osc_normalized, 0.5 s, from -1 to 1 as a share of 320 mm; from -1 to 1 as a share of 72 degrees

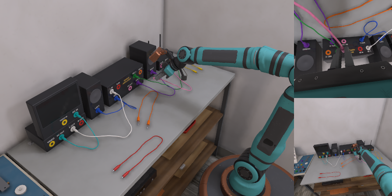R 649 -37 147, 68 16 -71, -23 97 0, 10. Camera -19 1035 955, 46 -66 -60, -83 -56 -2

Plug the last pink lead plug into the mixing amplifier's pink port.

[0.208, 0.080, -0.157, -0.001, 0.000, -0.169, 1.00]
